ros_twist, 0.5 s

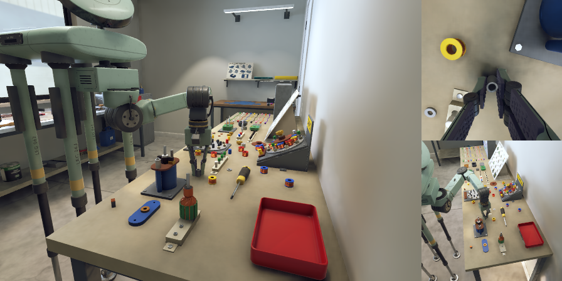R 544 -4 26, 0 0 -100, -94 -34 0, 14. Base. Camera 872 -671 331, -38 89 -26, 92 39 1

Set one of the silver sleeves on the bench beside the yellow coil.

twist: {linear: {x: 0.000, y: -0.001, z: -0.001}, angular: {x: 0.00, y: 0.00, z: 0.00}}
gripper: {position: 0.030}
cmd_vel: {linear: {x: 0.000, y: 0.000}, angular: {z: 0.000}}
